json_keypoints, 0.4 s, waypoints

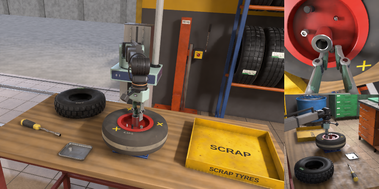R 795 242 126, 0 0 -100, -35 -93 0, 14. Base. Camera 1614 427 586, -90 -19 -39, -23 97 5
{"arm": {"points": [795.0, 242.0, 245.8, 800.9, 257.7, 125.7, 788.8, 225.7, 125.8]}, "base": [0.0, 0.0, 0.000]}

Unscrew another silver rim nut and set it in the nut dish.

{"arm": {"points": [795.0, 242.7, 244.4, 798.8, 251.8, 124.4, 790.9, 233.2, 124.4]}, "base": [0.1, -0.3, 0.000]}
